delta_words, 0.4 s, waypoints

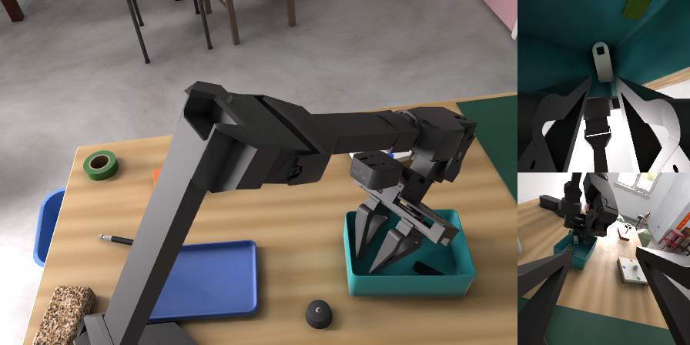R 396 382 440, -97 22 -10, -18 -34 92, 66. L 98 540 322, -52 71 -47, 51 -19 -84, 26. Camera 1397, -7 73 68, 100 9 0

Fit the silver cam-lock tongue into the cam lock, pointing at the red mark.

R right 0 L left 1 down 31 near 2 tipaway 0
